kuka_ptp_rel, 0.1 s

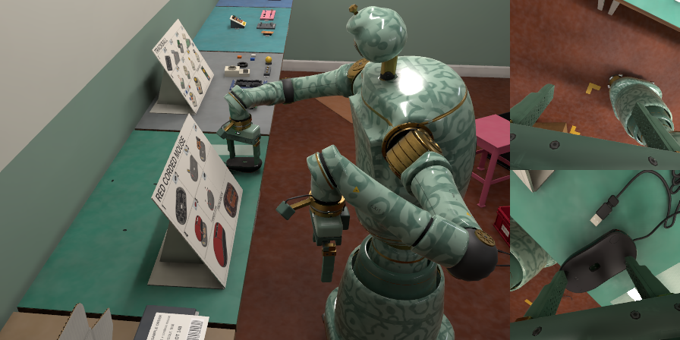R joints 73 39 -59 107 128 -142 -124, 487 -205 50, -7 -4 -100, 85 -52 -4, 82. L joints 144 97 -106 126 160 -147 91, 339 441 197, 0 0 -100, 0 -100 0, 110. Torso joints 226. Base. Camera 502 1223 903, -3 -85 -53, -100 4 -1

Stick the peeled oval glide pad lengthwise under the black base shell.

R: PTP_REL {A1 -0.50, A2 -0.17, A3 0.21, A4 -0.25, A5 -0.60, A6 0.12, A7 -0.40}
L: PTP_REL {A1 0.01, A2 -0.08, A3 -0.07, A4 -0.05, A5 -0.10, A6 0.10, A7 -0.07}
